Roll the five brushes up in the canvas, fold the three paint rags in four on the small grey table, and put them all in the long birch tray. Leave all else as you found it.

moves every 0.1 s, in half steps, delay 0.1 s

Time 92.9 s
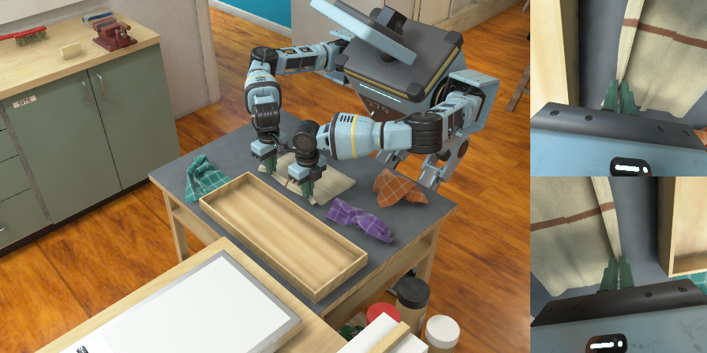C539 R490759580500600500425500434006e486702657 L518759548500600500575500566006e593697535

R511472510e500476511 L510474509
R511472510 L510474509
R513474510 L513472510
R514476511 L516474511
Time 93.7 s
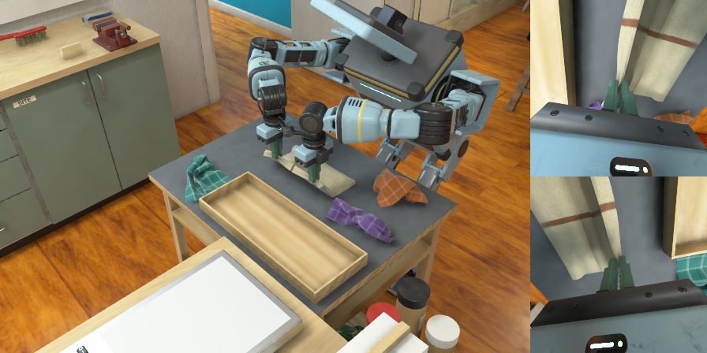C539 R496747585500600500425500434006e485695661 L523747553500600500575500566006e598690534

R514478511 L516478511
R514480511 L514480511
R515482513 L515482513
R515482513 L515482513e510482502
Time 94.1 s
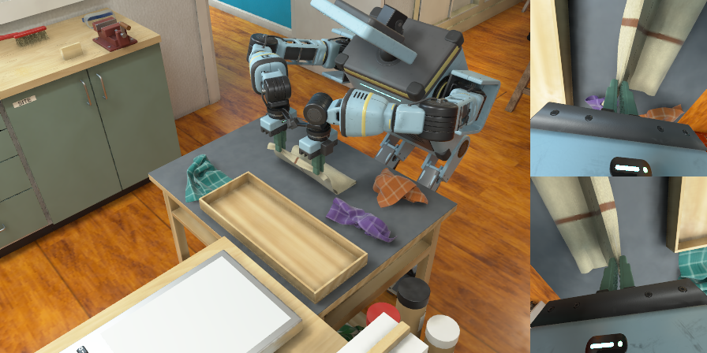C539 R499742587500600500425500434006e485692663 L527742555500600500575500566006e600687533

R514482511 L516482511
R514482511 L516482511
R514482511e502484510 L514482511
R514484511e502484510 L514484511
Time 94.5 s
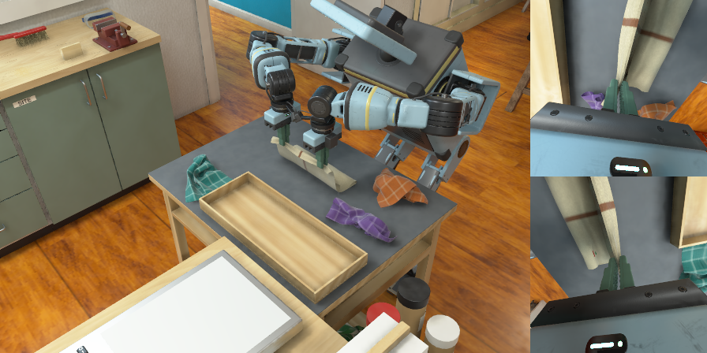C539 R502738590500600500425500434006e485690665 L530738558500600500575500566006e602684534

R514484511 L514486511
R514486511 L513486510
R511486510 L513486510
R510486509 L511488510
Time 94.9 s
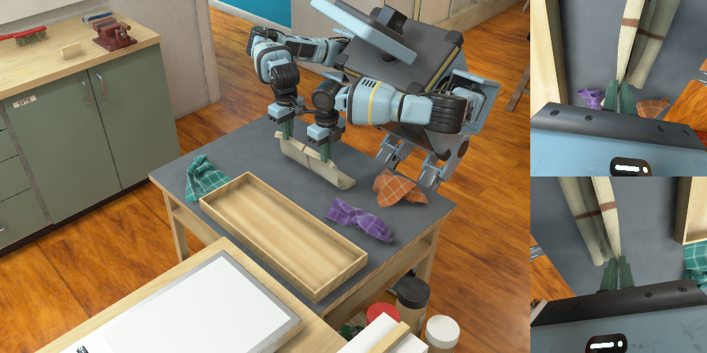C539 R505735593500600500425500434006e485688667 L533735560500600500575500566006e604682533

R511488510 L510488509
R511490510 L512488508
R510488509 L512488508
R510488509 L510488509
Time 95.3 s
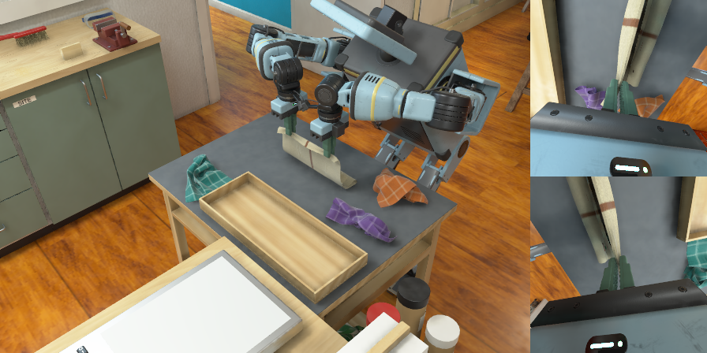C539 R507732595500600500425500434006e486686669 L535732563500600500575500566006e606680533

R511490510 L510490509
R510490509 L510490509
R508490508 L510492509
R508492508 L509492507
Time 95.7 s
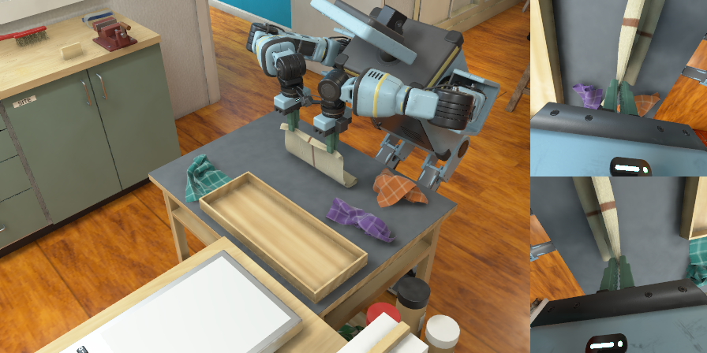C539 R509730597500600500425500434006e486685670 L537730565500600500575500566006e607679533

R507494506 L506494504
R504494505 L504494505
hold
hold
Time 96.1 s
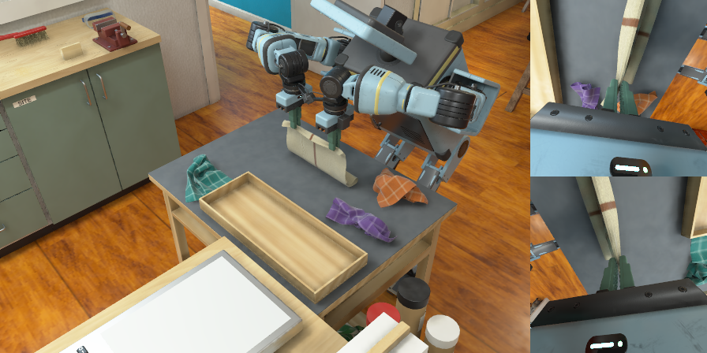C539 R511728598500600500425500434006e486684670 L539729566500600500575500566006e608678533

hold
hold
hold
R509502507 L509502507
R520504515e500492511 L519504514
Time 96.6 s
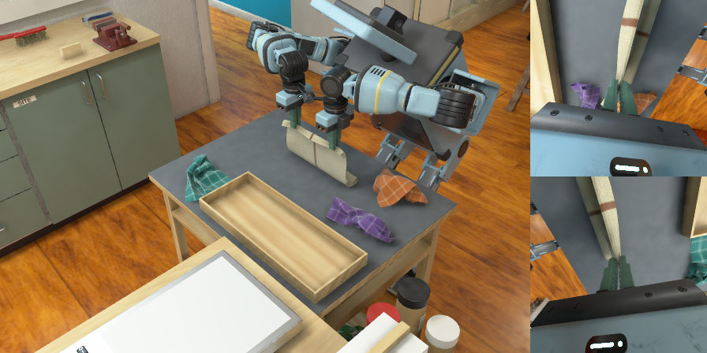C539 R511728598500600500425500434006e486684670 L539729566500600500575500566006e608678534

R527506523 L527506521
R531508526 L533508525
R531510526 L534510527
R529510527 L531510526e504516489
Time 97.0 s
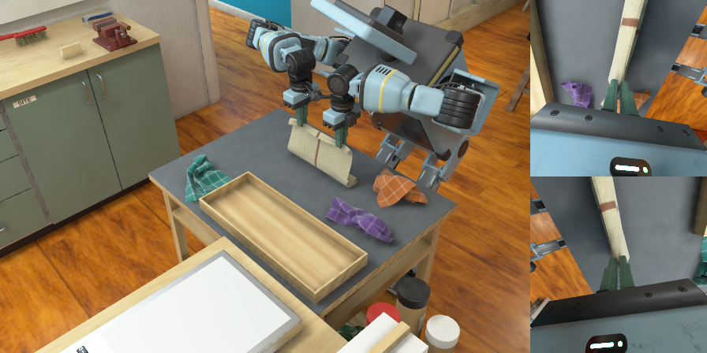C539 R517730603500600500425500434006e485683673 L545730571499600500575501566006e611678532

R526512524 L527512523
R524514520 L523516518
R521516519 L521518517
R521518517 L521518517
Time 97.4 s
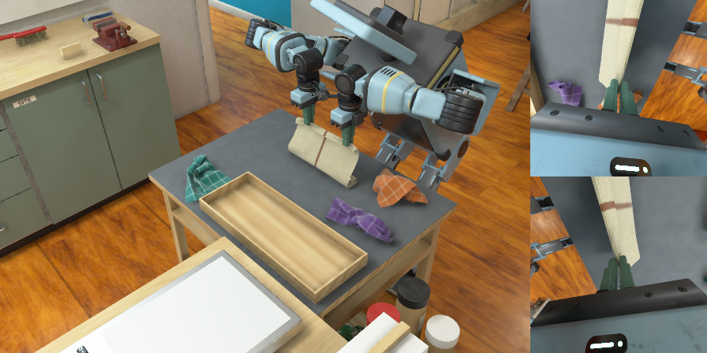C539 R523733608500600500425500434006e485684675 L550733576499600500575500566006e612680531

R521520517 L520518515
R519520518e498502505 L520520515
R518520516e499498507 L520520515
R517520514 L519520514
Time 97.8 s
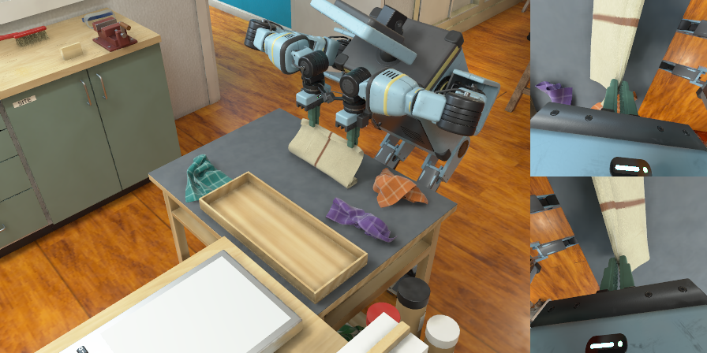C539 R527737612500600500425500434006e484685676 L555737580499600500575500566006e613681530

R515522513 L516522513
R515524513 L514524511
R515526513 L514526511
R514526511 L516526511
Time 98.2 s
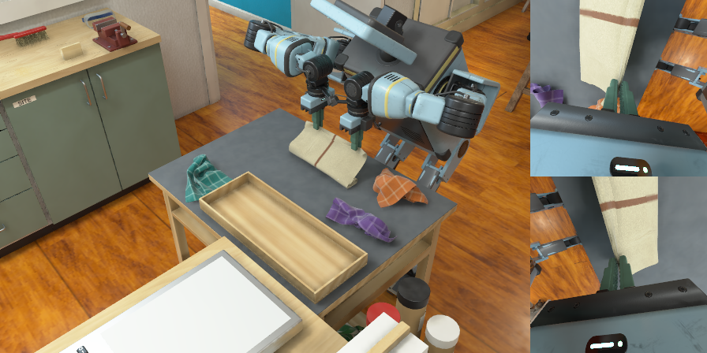C539 R530742615500600500425500434006e483686676 L558742583499600500575500566006e613682529

R511524510 L513526510
R511524510 L510524509e497504499
R508526509 L510524509e494502502
R508526508 L509524507e496506500
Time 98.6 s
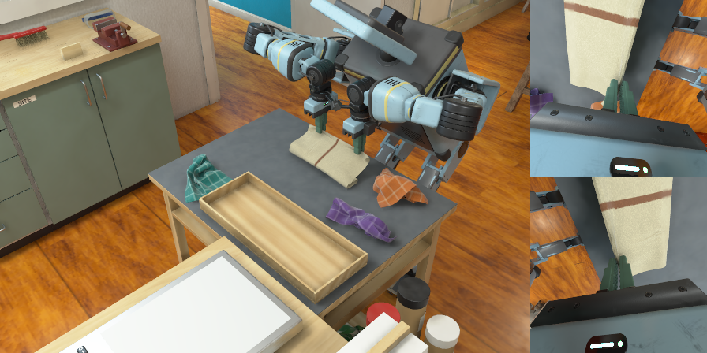C539 R533747617500600500425500434006e483688676 L560748585500600500575500566006e612684529

R507524506 L508526503e497510497
R503524503 L505524502
R501524502 L503524501
R501524502 L503524501
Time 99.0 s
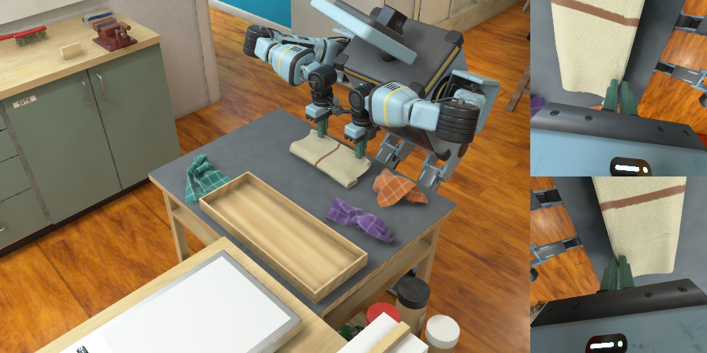C539 R534753618500600500425500434006e482690675 L562753586500600500575500566006e611686528

R501522502 L500522500
R501520502 L500520500
R500518500 L500518500
R497516499 L499516498
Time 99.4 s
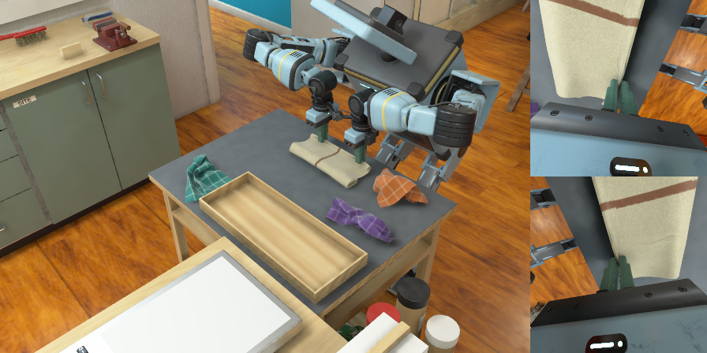C539 R534758618500600500425500434006e481693674 L562758586500600500575500566006e610689528

R497514497 L498514496
R497512497e501500497 L496512495
R495510498 L496510495
R495506498 L497508497
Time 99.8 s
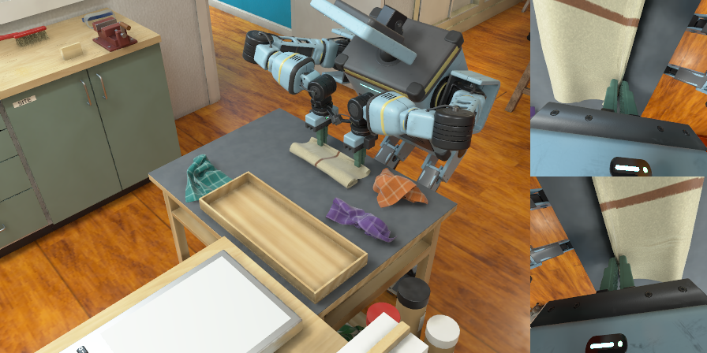C539 R533761617500600500425500434006e481694673 L561761585500600500575500566006e609690527

R497504499
hold
hold
hold
R500500500500500500510 L500500500500500500510
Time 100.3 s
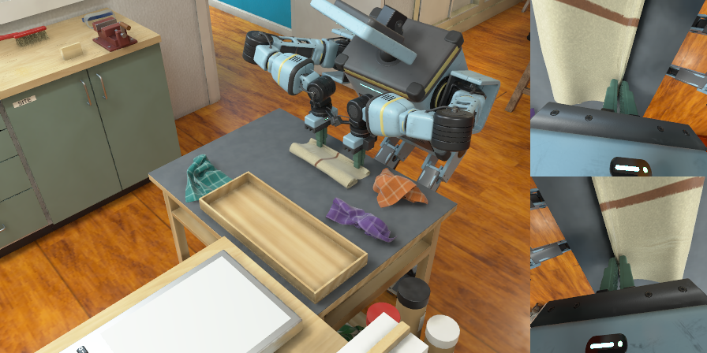C539 R533761617500600500425500434006e481694674 L561762585500600500575500566006e609691527

hold
hold
hold
R500498500 L500498500
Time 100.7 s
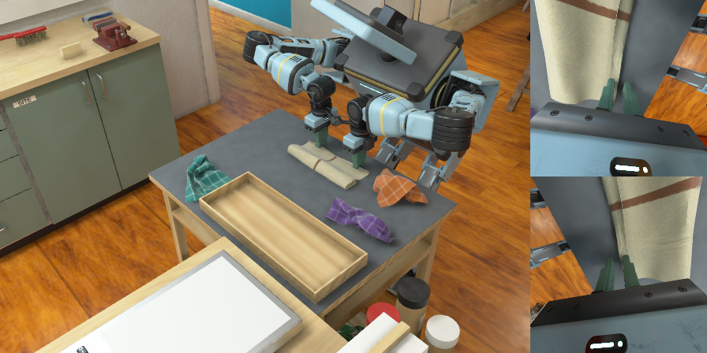C539 R533761617500600500425500434016e481695674 L561762585500600500575500566016e609691527

R501492502 L502492499
R503488501 L503488501
R503484503500500500503 L503484503500500500503
R503482503500500500504 L503482503
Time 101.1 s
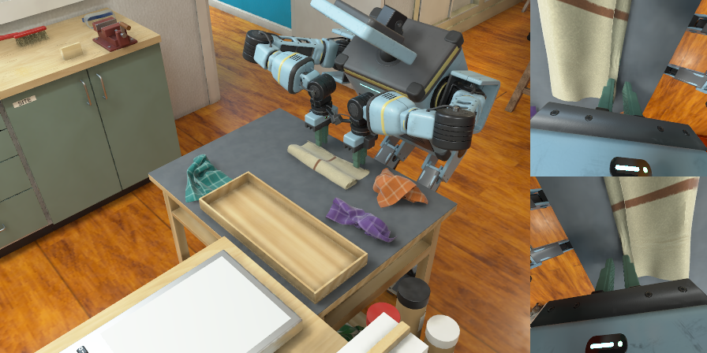C539 R533759617500600500425500434019e481693674 L561759585500600500575500566019e609690527

R501482502 L501482502
R497482497499500498510 L497484499502500499511e505488502
R492482491 L488482492503500501500
R484482483497500497510 L478480485503500503509
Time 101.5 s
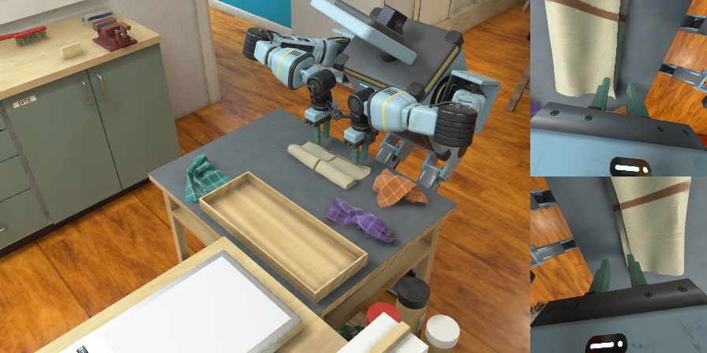C539 R533755617501600500425500434030e482692675 L561756585500600501575500566030e610688528

R478480475494500496500 L473480483506500504500
R475482472493500494510 L470482480506500504510
R475486472496500495500 L467484479504500505500
R475492474497500497508e502496499 L470492480503500503509
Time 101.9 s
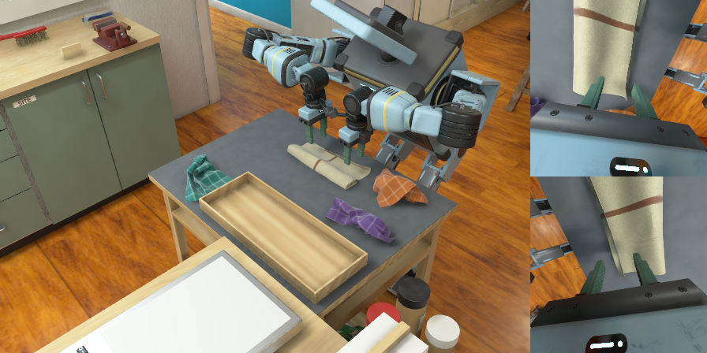C539 R528751612504600496425500434050e481693677 L555752581497600504575500566049e612689527

R475498474e502498495 L470498480501500502500
R475502474498500501508 L470504480500500500508
R475506474 L470506480
R476506475500500500509 L472506482500500500508
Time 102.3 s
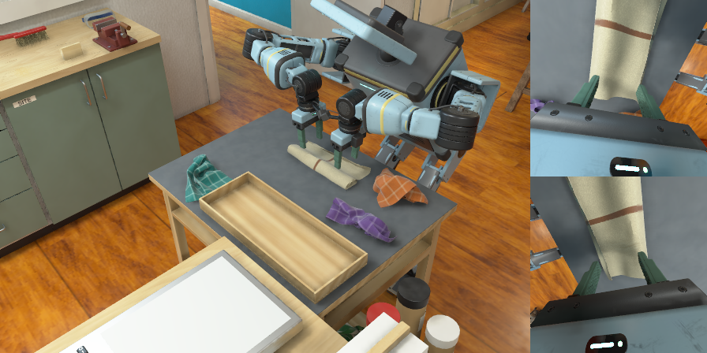C539 R523751606505600495425500434066e481693676 L548752577496600506575499566066e611690527

R480506480 L476506484
R487504486 L484504489
hold
hold
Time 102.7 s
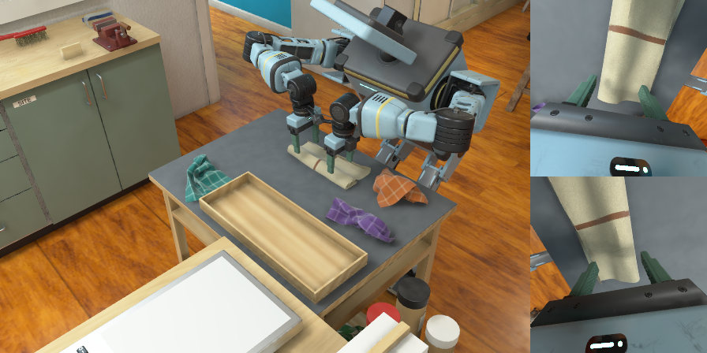C539 R519752602505600495425500434075e481695674 L544752574496600506575499566074e609692527

hold
hold
R497506499500500500497 L497506499
R497512497500500500496 L495512498500500500496e498498501
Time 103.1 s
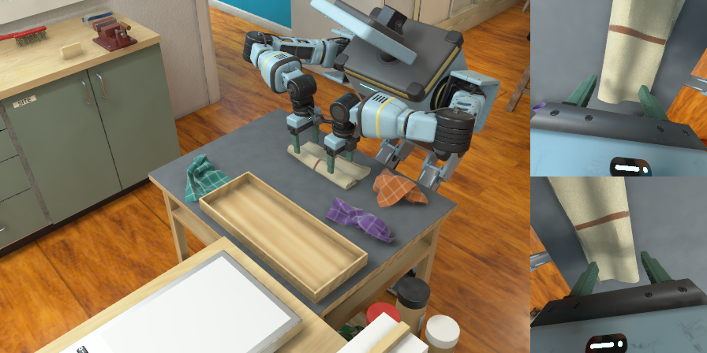C539 R520752602505600495425500434075e481695674 L544753574496600505575500566074e609692527

R496516495 L495518498
R496520495 L494518496
R497522497 L496520495
R495520498500500500496 L497520497501500502497
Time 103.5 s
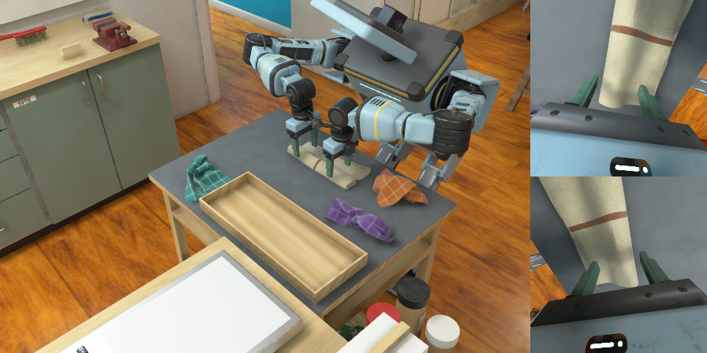C539 R519757601505600495425500434071e481697673 L543757573496600506575499566070e608693527

R497518499 L497518499
R500516500 L500516500
R500514500 L500516500
R500514500 L500514500
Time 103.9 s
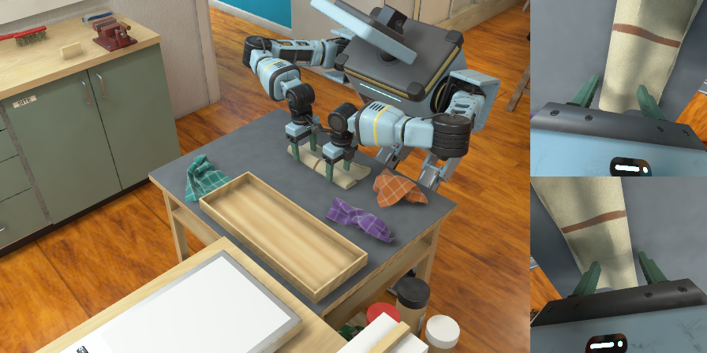C539 R518760601505600495425500434067e480699673 L543760573495600506575500566067e608695527

R500512500 L500512500
R500510500500500500497 L500510500500500500497
hold
hold
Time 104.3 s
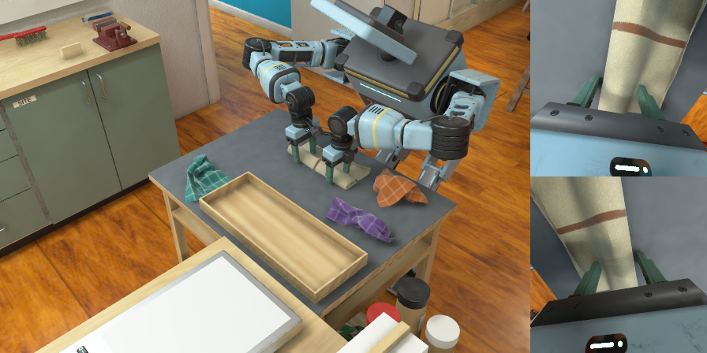C539 R518762601505600495425500434064e480700673 L543763573495600506575500566064e607696526

R500500500500500500495 L500500500500500500494
hold
R500500500500500500494 L500500500500500500494
hold
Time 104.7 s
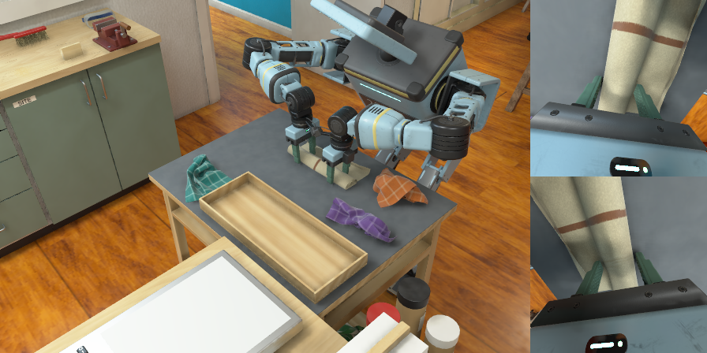C539 R518762601505600495425500434054e480700672 L543763573495600506575500566053e607696526

hold
hold
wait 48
R500500500500500500497 L500500500500500500497
hold
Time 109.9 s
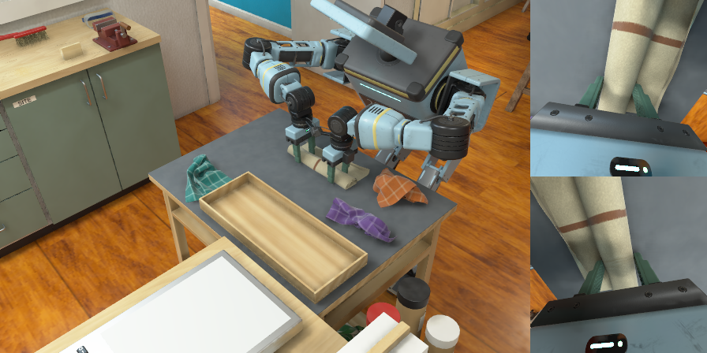C539 R518762601505600495425500434053e480700672 L543763573495600506575500566052e607696526

R500500500500500500497
L500500500500500500497
R500500500500500500497
L500500500500500500497
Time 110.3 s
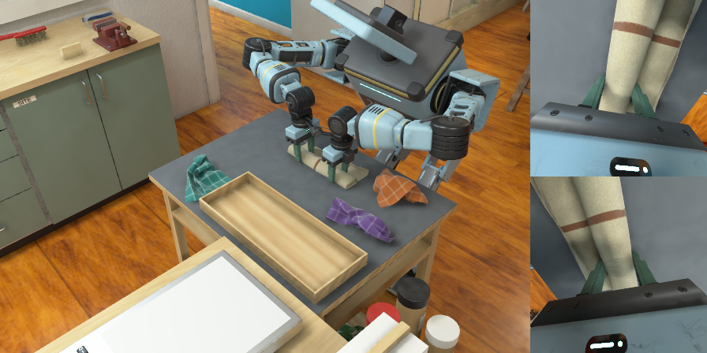C539 R518762601505600495425500434048e480700672 L543763573495600506575500566047e607696526

hold
hold
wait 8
R500500500500500500496 L500500500500500500496
L500498500
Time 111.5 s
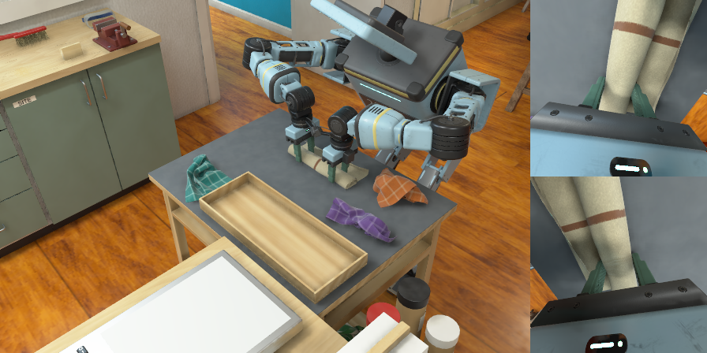C539 R518762601505600495425501434047e480700672 L543763573495600506575500566047e607696526

hold
R499500498498500501496 L499500498500500500496
L500500500
R500500500500500500496 L500500500500500500496
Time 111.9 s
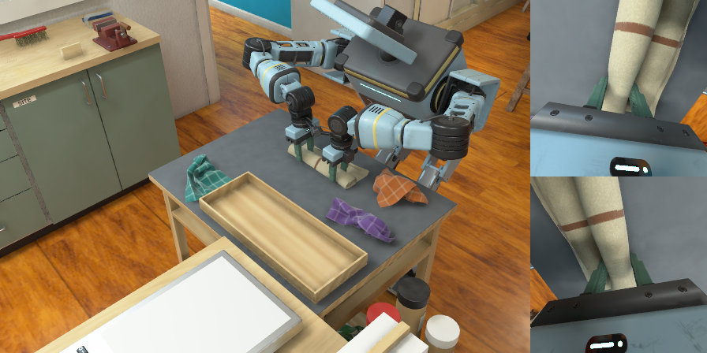C539 R518762601505600495425500434041e480700673 L543762573495600506575500566039e608696526

R500500500
R500500500500500500496 L500500500500500500496
hold
R497500497500500500496 L497500499498500501496
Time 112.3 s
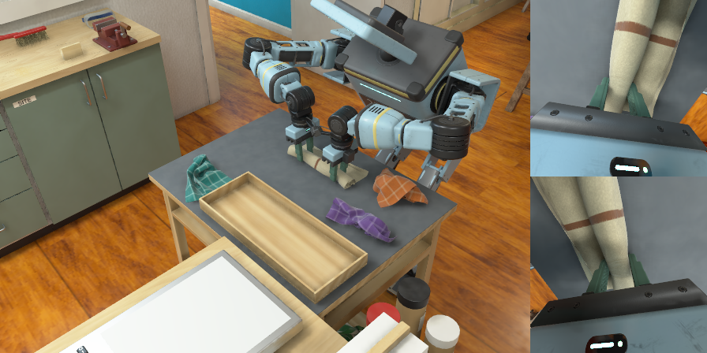C539 R518762601505600495425501434036e480700673 L543762573496600506575499566033e608696526

Re502492499
R500500500500500500496 L498500501500500500496
R502500499498502501505 L501500502500500500505
hold
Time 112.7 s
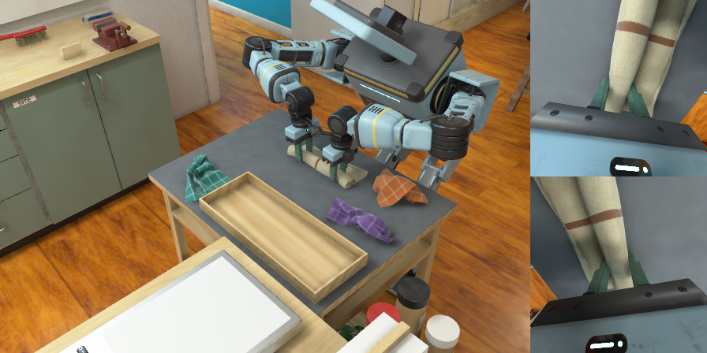C539 R518762601505600495425501434034e480699673 L543762573495600505575500566032e607696527

R500502500500500500500
hold
hold
R499500498
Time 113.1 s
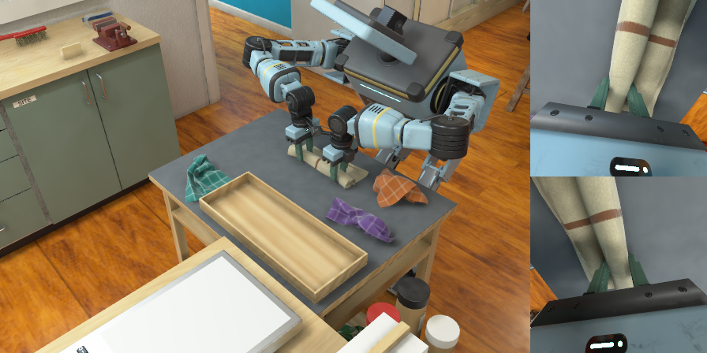C539 R518762601505600495425500434034e480699673 L543762573496600505575500566032e607696527

L497500499
R499496498 L497496499
R498492496 L497492499
R498490496 L497488499
R498488496 L497486497
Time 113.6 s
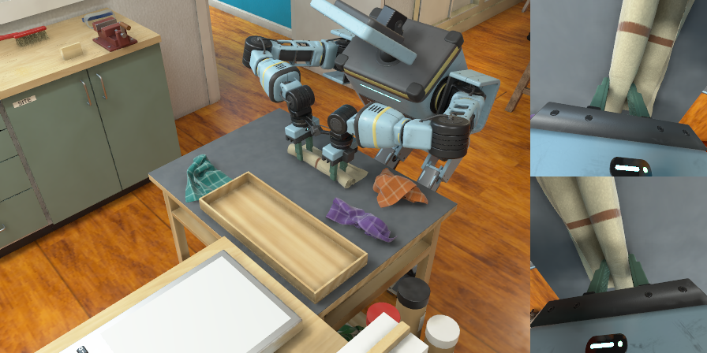C539 R518761601505600495425501434034e480699673 L543761572496600505575500566031e607696527

R496484495 L495484498
R496484495 L495484498
R496484495 L495484498
R495482493 L494482496
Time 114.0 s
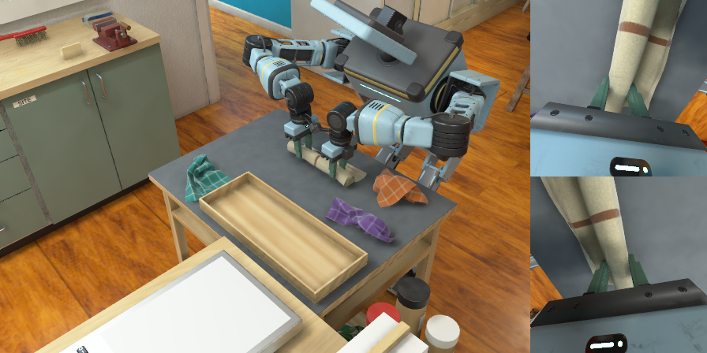C539 R517758600505600495425501434034e481698673 L542758572496600505575500566031e607695527

R489476490 L487476490
R482472484 L481472486e500484504
R476470480 L477470482
R473468477 L472468480
